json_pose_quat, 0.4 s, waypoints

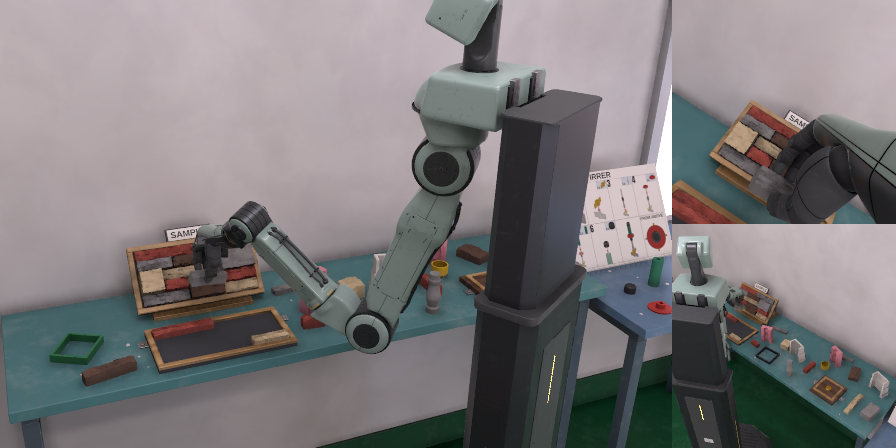R 646 99 961, 29 1 -96, 86 -45 25, 22, tips 19 34 148, 31 74 150, 8 76 149, -14 51 67. Base. Camera -587 1273 1802, 54 -74 -39, -80 -59 2
{"arm": {"position": [0.646, 0.099, 0.961], "rotation": [0.073, 0.842, 0.519, 0.128], "gripper": 0.022, "thumb": [0.019, 0.034, 0.148], "index": [0.031, 0.074, 0.150], "middle": [0.008, 0.076, 0.149], "ring": [-0.014, 0.051, 0.067]}, "base": [0.000, 0.000, 0.000]}

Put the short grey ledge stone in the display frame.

{"arm": {"position": [0.658, 0.197, 0.899], "rotation": [0.059, 0.870, 0.488, 0.046], "gripper": 0.007, "thumb": [0.022, 0.057, 0.142], "index": [0.029, 0.062, 0.145], "middle": [0.007, 0.065, 0.145], "ring": [-0.014, 0.051, 0.068]}}
